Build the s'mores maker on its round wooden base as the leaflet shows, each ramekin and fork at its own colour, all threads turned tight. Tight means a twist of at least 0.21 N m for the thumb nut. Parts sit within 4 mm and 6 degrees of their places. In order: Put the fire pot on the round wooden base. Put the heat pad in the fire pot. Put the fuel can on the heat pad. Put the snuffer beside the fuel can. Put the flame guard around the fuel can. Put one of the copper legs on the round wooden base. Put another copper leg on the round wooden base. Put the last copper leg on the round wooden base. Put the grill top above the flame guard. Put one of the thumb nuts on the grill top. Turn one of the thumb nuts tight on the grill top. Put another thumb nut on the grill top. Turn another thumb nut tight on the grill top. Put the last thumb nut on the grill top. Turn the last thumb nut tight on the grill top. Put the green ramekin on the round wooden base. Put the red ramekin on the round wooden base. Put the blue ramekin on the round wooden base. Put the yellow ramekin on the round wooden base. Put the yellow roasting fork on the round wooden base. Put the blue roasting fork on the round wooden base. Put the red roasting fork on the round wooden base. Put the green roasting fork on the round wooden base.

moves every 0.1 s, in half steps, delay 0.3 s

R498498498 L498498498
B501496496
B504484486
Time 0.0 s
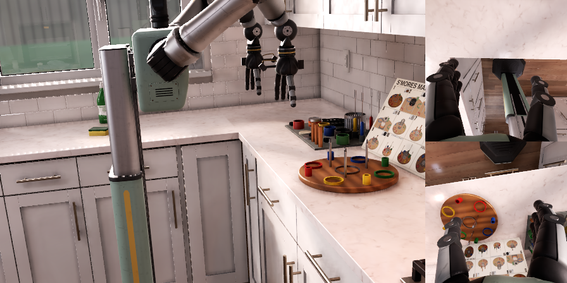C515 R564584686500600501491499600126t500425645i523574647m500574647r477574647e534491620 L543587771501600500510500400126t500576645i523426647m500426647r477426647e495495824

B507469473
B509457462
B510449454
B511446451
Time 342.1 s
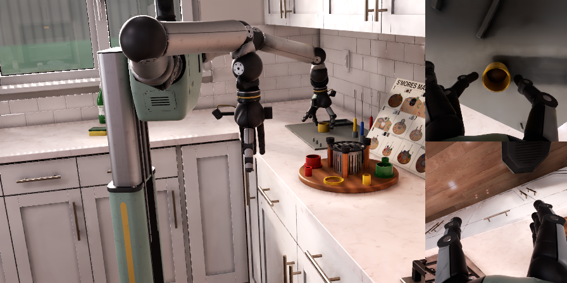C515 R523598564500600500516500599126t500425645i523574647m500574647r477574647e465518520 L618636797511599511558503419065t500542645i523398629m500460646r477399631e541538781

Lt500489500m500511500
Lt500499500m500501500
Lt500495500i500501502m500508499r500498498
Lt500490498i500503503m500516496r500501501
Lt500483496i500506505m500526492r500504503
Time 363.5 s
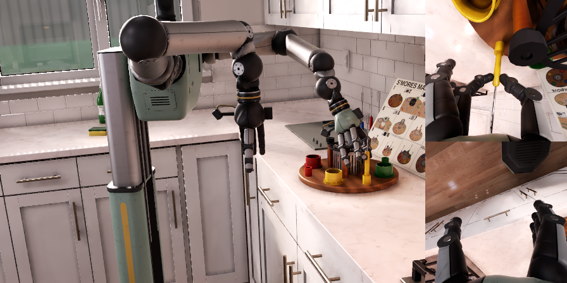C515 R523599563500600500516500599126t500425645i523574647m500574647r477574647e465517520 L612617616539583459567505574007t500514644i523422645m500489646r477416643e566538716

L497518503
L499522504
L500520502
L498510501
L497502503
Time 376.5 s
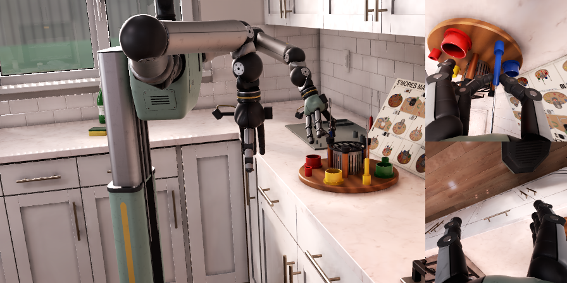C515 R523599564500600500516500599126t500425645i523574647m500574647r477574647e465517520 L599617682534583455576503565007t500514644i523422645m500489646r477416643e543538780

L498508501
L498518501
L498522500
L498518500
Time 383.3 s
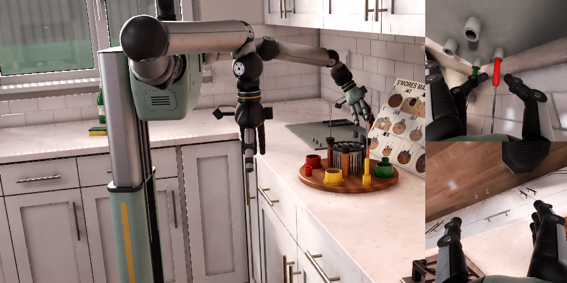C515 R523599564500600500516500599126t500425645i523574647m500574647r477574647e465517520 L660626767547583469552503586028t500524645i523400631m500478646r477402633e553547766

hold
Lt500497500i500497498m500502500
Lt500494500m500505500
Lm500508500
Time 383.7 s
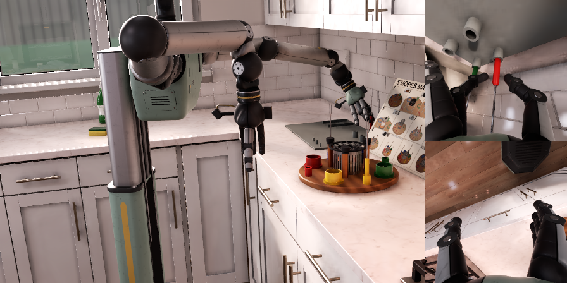C515 R523598564500600500516500599126t500425645i523574647m500574647r477574647e465517520 L660626767547582469551503586028t500524645i523400631m500478646r477402633e553547766

Lt500494500m500505500
Lt500494500m500505500
Lt500499500m500501500
Lt500493497i500502502m500511496r500497497
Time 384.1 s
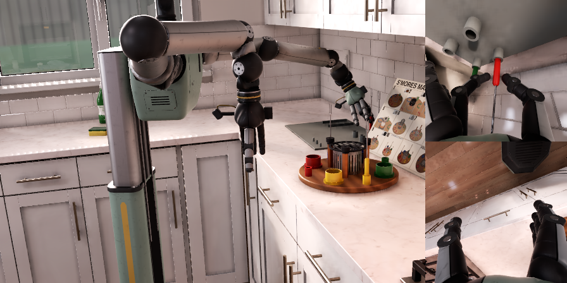C515 R523598564500600500516500599126t500425645i523574647m500574647r477574647e465517520 L660626767547582469551503586018t500519645i523398629m500483647r477402633e553547766

Lt500498500i500499500m500501500r500496496
Lt500498499m500502499
L496498499t500492497i500502502m500510496r500497498
Lt500487494i500506505m500519491r500501501
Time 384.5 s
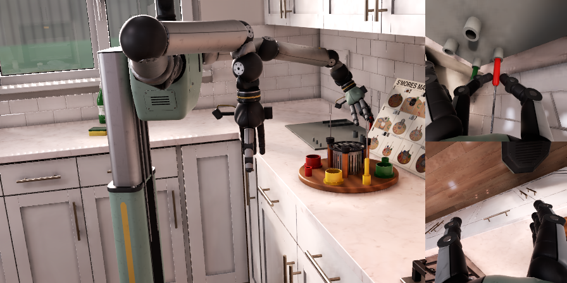C515 R523598564500600500516500599126t500425645i523574647m500574647r477574647e465517520 L660626767547582469551503586009t500515645i523398630m500488646r477402633e553547766

Lt500486494i500508507m500521490r500504503
Li500507506r500507505
Li500506505r500507505
Li500506504m500519491r500507504
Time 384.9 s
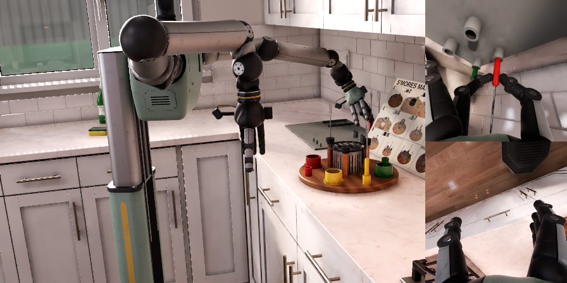C515 R523598564500600500516500599126t500425645i523574647m500574647r477574647e465517520 L660626767547582469551503586007t500513644i523401633m500488645r477402633e553547766

Lr500507504
Li500503502r500507504
Li500505503r500507504
Lt500488495r500507504
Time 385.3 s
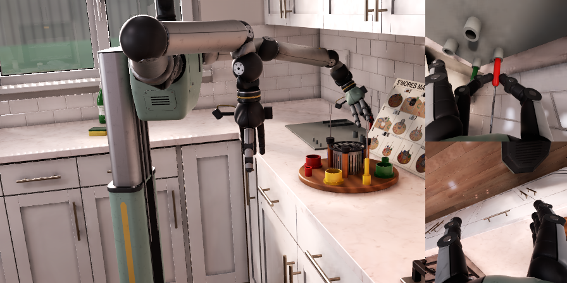C515 R523598564500600500516500599126t500425645i523574647m500574647r477574647e465517520 L660626767547582469551503586007t500513644i523409639m500488645r477411639e553547766

hold
L494496500i500503501m500518492
hold
Li500503501r500501500
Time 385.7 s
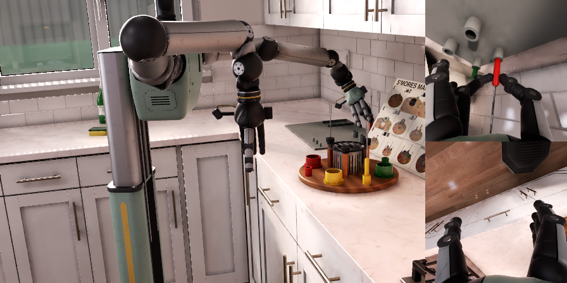C515 R523598564500600500516500599126t500425645i523574647m500574647r477574647e465517520 L660626767547582469551503586007t500513644i523414642m500488645r477419644e553547766

Li500504502
Li500505502r500501500
L496486499
L496466499
L496456499
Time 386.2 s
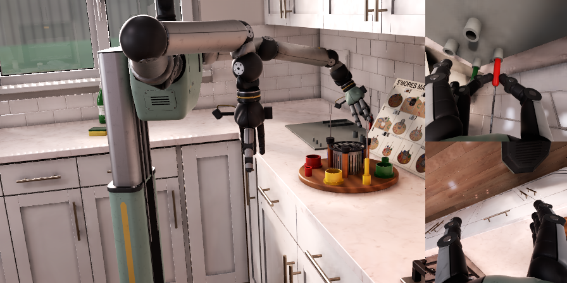C515 R523598564500600500516500599126t500425645i523574647m500574647r477574647e465517520 L660626767547582469551503586007t500513644i523418643m500488645r477421645e553547766

L496458499
L496470501
L496486499
hold
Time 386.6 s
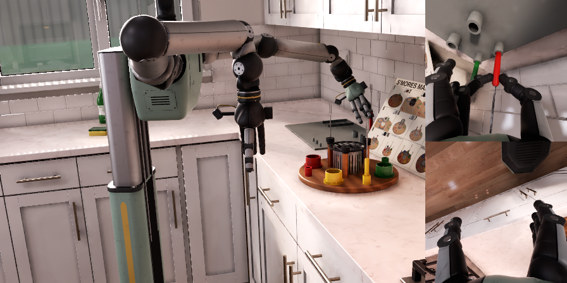C515 R523598564500600500516500599126t500425645i523574647m500574647r477574647e465517520 L660620767547582469551503586007t500513644i523422645m500488645r477422645e552544768

hold
L493498496
L472496479
L447492456500502500500
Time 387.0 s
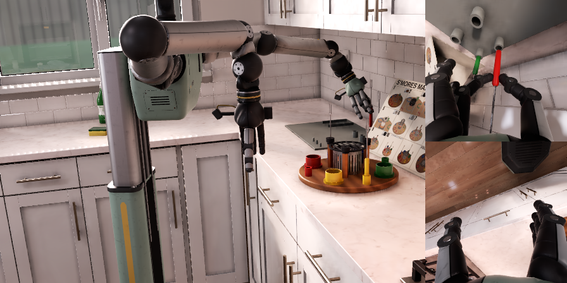C515 R523598564500600500516500599126t500425645i523574647m500574647r477574647e465517520 L660617767547582469551503586007t500513644i523422645m500488645r477422645e552542768

L427488438
L415484422498504500500
L408484415
L405486410498504500500
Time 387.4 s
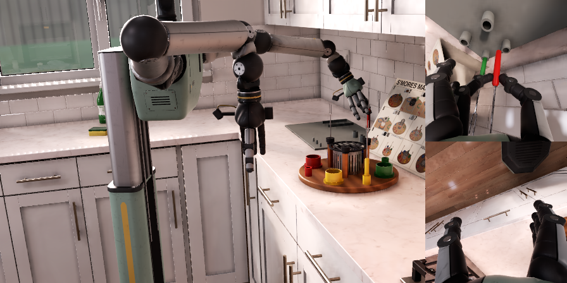C515 R523599564500600500516500599126t500425645i523574647m500574647r477574647e465517520 L655616762547583469552503586007t500513644i523422645m500488645r477422645e545540777

L410488409498506500500
L410490409498506500500
L412490409498506500500
L410488407e483496510
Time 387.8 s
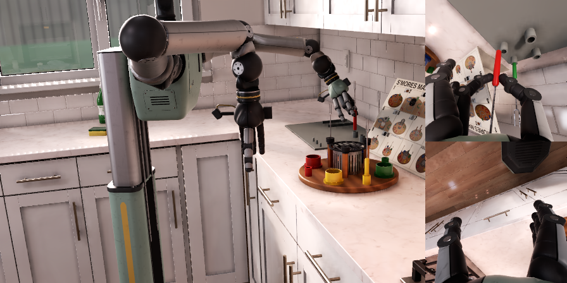C515 R523598564500600500516500599126t500425645i523574647m500574647r477574647e465517520 L635613745547582468553503585007t500513644i523422645m500488645r477422645e531540791

L413488405498504501500e493494502
L415490404e508496494
L418492401498502500500e522496487
L423490396498500500500
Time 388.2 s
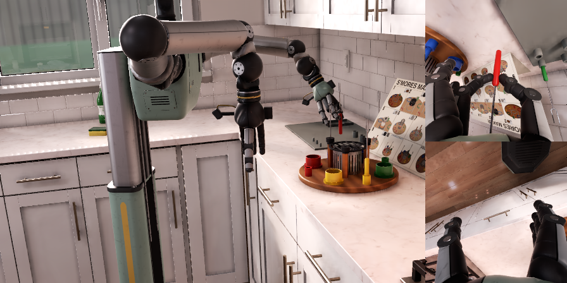C515 R523598564500600500516500599126t500425645i523574647m500574647r477574647e465517520 L616611725547581466556503583007t500513644i523422645m500488645r477422645e524540795

L428492393498496500500
L434494388498494500500
L438496385498494500500e591484420
L442498386500494502500
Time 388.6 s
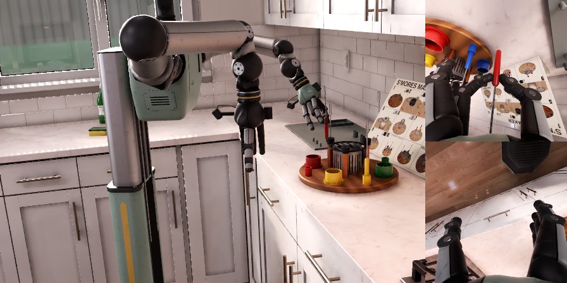C515 R523598564500600500516500599126t500425645i523574647m500574647r477574647e465517520 L598610703547581464557504582007t500513644i523422645m500488645r477422645e528539793

L446502387500492500500
L445506385500492500500e592472350
L447510385500492500500e577468334
L451514393500492500500e558480331
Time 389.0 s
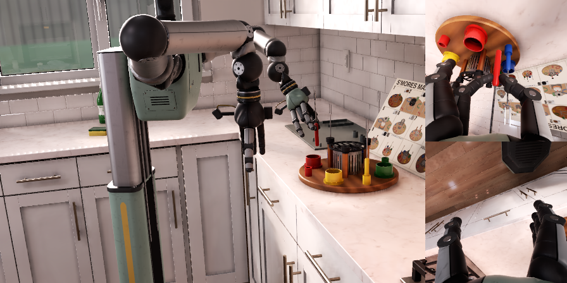C515 R523598564500600500516500599126t500425645i523574647m500574647r477574647e466517520 L585609678549580466553504585007t500513644i523422645m500488645r477422645e546536776

L457518409498492500500e534476350
L466516431498494500500e513464375
L482508466e501472430
hold
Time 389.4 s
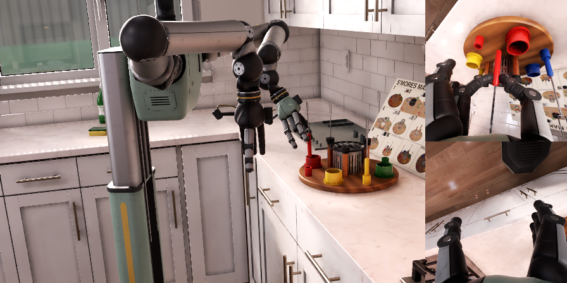C515 R523599563500600500516500599126t500425645i523574647m500574647r477574647e465517520 L574612653551580469547504588007t500513644i523422645m500488645r477422645e563531741

hold
hold
L498500501
hold
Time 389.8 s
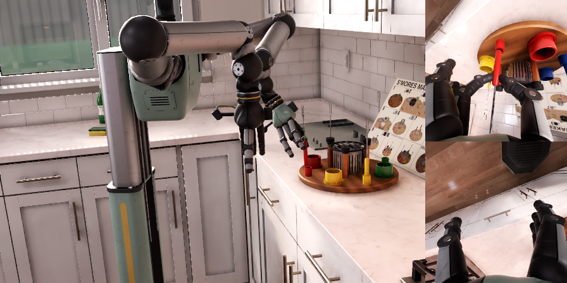C515 R523599563500600500516500599126t500425645i523574647m500574647r477574647e466517520 L570614643552580470545504589007t500513644i523422645m500488645r477422645e565525723

L498500500
L504502499
L507506498
L506506500
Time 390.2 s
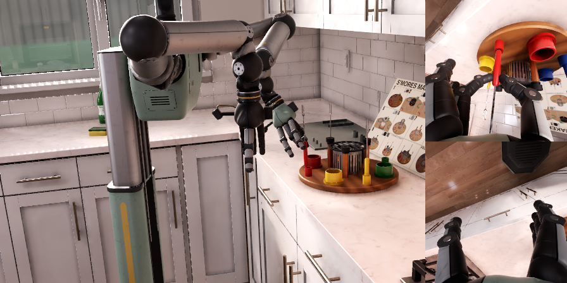C515 R523599563500600500516500599126t500425645i523574647m500574647r477574647e465517520 L570614644552580470545505589007t500513644i523422645m500488645r477422645e565525724

L504506499
L502506500
L498506501
L498504501
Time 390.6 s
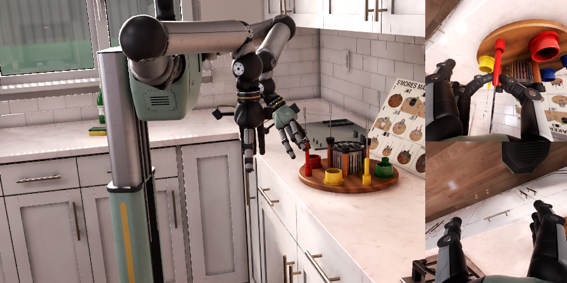C515 R523599563500600500516500599126t500425645i523574647m500574647r477574647e465517520 L571616643552580470545505589007t500513644i523422645m500488645r477422645e565526724

L498504501
hold
hold
hold
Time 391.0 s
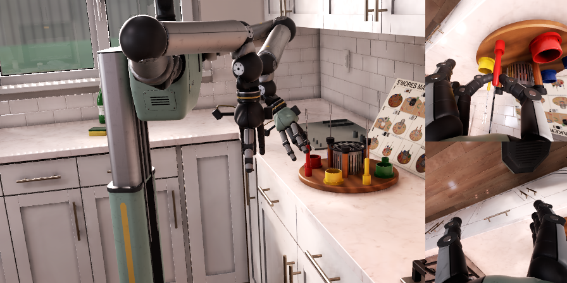C515 R523599563500600500516500599126t500425645i523574647m500574647r477574647e465517520 L572617642552580470545505589007t500513644i523422645m500488645r477422645e565528724

hold
hold
L499498504
L499498506
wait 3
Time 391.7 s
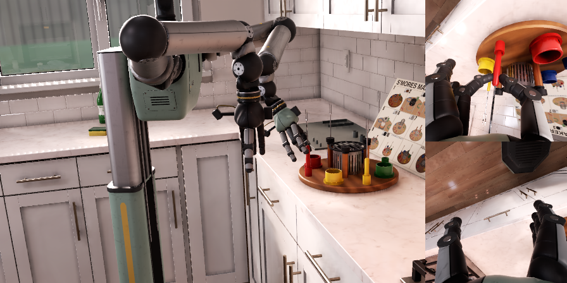C515 R523599563500600500516500599126t500425645i523574647m500574647r477574647e465517520 L572618642552580470545505589007t500513644i523422645m500488645r477422645e565528724

L500510502
L500518502
L500522502
L498520501
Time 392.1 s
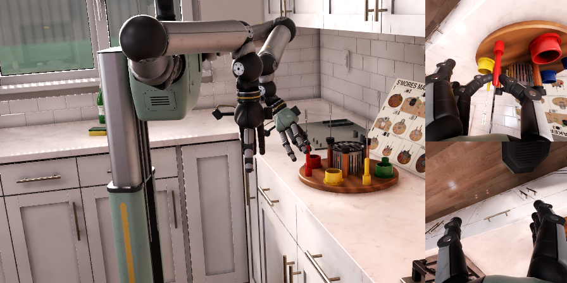C515 R523599563500600500516500599126t500425645i523574647m500574647r477574647e465517520 L572618643552580469545505589007t500513644i523422645m500488645r477422645e565528724

hold
L497502503
hold
hold
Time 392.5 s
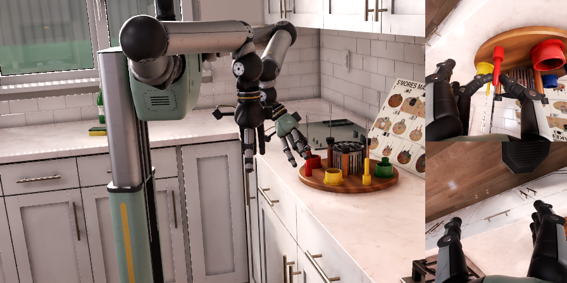C515 R523599563500600500516500599126t500425645i523574647m500574647r477574647e465517520 L572623643552580470545505589007t500513644i523422645m500488645r477422645e566532724

Lt500491497m500514494
Lt500497499m500505498
Lt500501500m500499500
L498498501
Lt500501500
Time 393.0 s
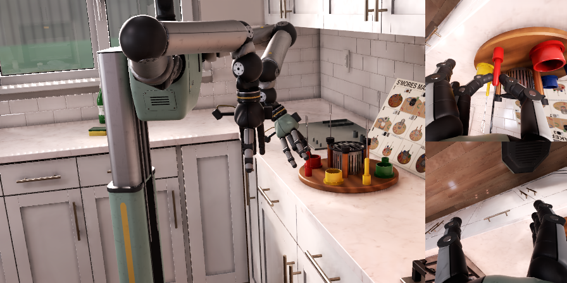C515 R523599563500600500516500599126t500425645i523574647m500574647r477574647e465517520 L572623643552580470545505589007t500514644i523422645m500488646r477422645e566532724

Lm500499500
Lt500503500m500497500
Lt500504500m500497500
Li500497499r500497499
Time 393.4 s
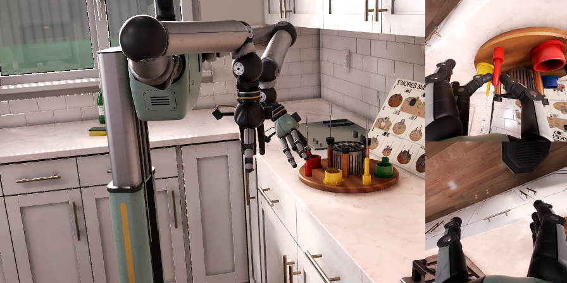C515 R523599563500600500516500599126t500425645i523574647m500574647r477574647e465517520 L572623643552580470545505589011t500515645i523422645m500486646r477422645e566532724

Lt500503500i500488494m500498500r500487493
Li500486492r500486492
Li500486492m500498500r500484490
Lt500501500i500487491r500487491
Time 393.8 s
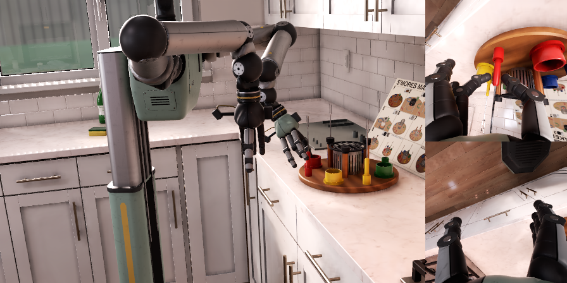C515 R523599563500600500516500599126t500425645i523574647m500574647r477574647e465517520 L572623643552580470545505589017t500518645i523421644m500483646r477420644e566532724

Li500490492r500491493
Lr500495496
L497496503
L490484508i500493494r500498498
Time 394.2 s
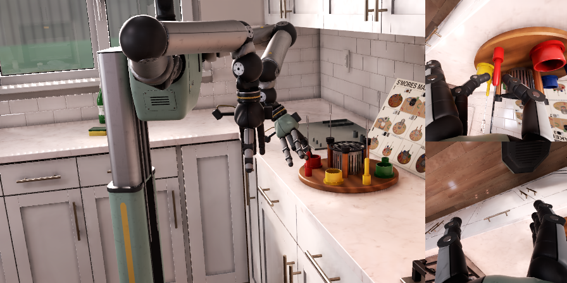C515 R523599563500600500516500599126t500425645i523574647m500574647r477574647e465517520 L572623643552580470545505589020t500520645i523402634m500482646r477401633e566532724

L480468513
L468456519i500496496e495460497
L466450520e489436487
L471454517e486430484
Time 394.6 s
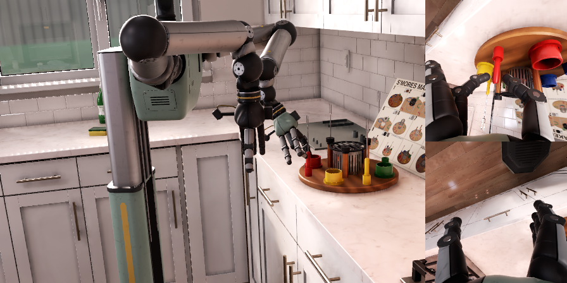C515 R523599563500600500516500599126t500425645i523574647m500574647r477574647e465517520 L571620644552580469545505589021t500520645i523400632m500481646r477398630e565531724

L478468515i500499499e486450488
L487484509e494480499
hold
hold
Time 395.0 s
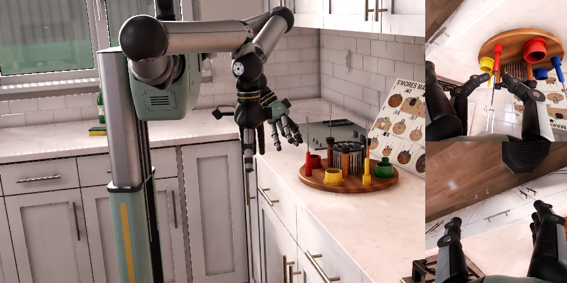C515 R523598563500600500516500599126t500425645i523574647m500574647r477574647e465517520 L565611647552580469545505589021t500520645i523398630m500481646r477398629e563519722

hold
Lm500499501
Lt500508503i500504504m500492503r500504503
Lt500526506i500513510m500475505r500512509
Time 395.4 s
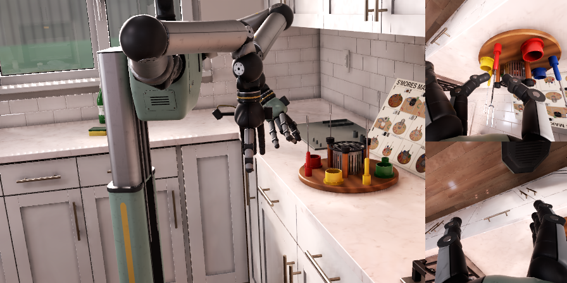C515 R523599563500600500516500599126t500425645i523574647m500574647r477574647e466517520 L564610648552580469545505589021t500520645i523397629m500481646r477398629e563516722

Lt500541504i500523515m500457502r500522514
Lt500546498i500521513m500456498r500523514
Li500517508m500469495r500517509
Lt500520495m500484496
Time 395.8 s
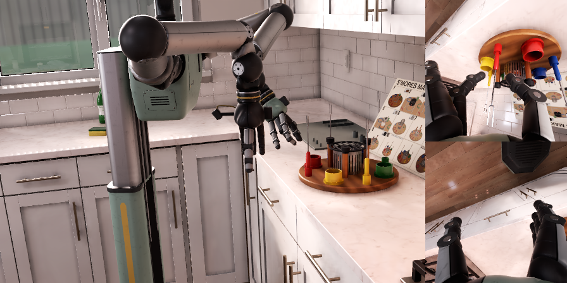C515 R523599563500600500516500599126t500425645i523574647m500574647r477574647e465517520 L564610648552580470545505589049t500533649i523405635m500466651r477405635e563516722

Lt500512496i500505502m500493498
hold
L499498506t500501499i500503501m500501500r500503501
L504500524501504502500t500496499i500507500m500506500r500506500
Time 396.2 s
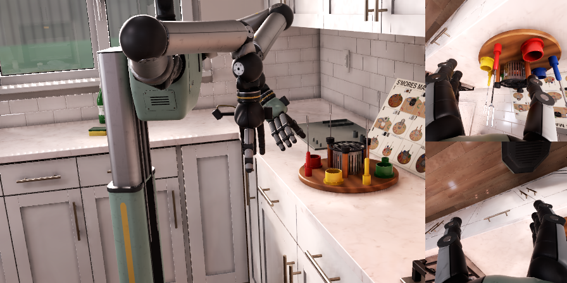C515 R523599563500600500516500599126t500425645i523574647m500574647r477574647e465517520 L564610648552580470545505589125t500571647i523425646m500428647r477425646e563516722

L513504547503506505500t500492500i500510500m500509500r500509500
L523508570503508505500t500490500i500510500m500510500r500510500
L531508582505508505500t500490500i500510500m500510500r500510500
L537506590504506507500t500492500i500510500m500510500r500510500
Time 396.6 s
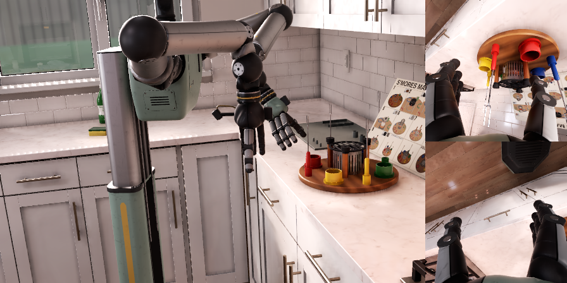C515 R523599563500600501516499599126t500425645i523574647m500574647r477574647e465517520 L565610651550581470547504588123t500572645i523431647m500431647r477430647e563517726

L543504591503504505500t500493500i500511500m500510500r500511500e447522635
L551502598503500505500t500494500i500511500m500510500r500511500e437522624
L559500600t500494500i500512500m500511500r500511500e434524607
L564502599501496502500t500493499i500512500m500511500r500511500e434520590
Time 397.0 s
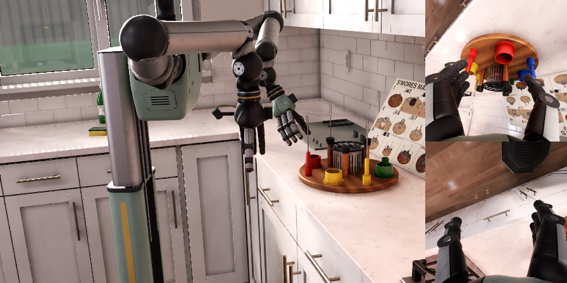C515 R523598564500600500516500599126t500425645i523574647m500574647r477574647e465517520 L573612669545584470551504586100t500561646i523443647m500443647r477443647e558522753

L567502600501492502500t500492499i500512500m500511500r500511500
L570502598501492502500t500491500i500511500m500511500r500511500
L572504599501492502500t500491500i500511500m500511500r500512500
L572504599502490500500t500490500i500512500m500511500r500512500
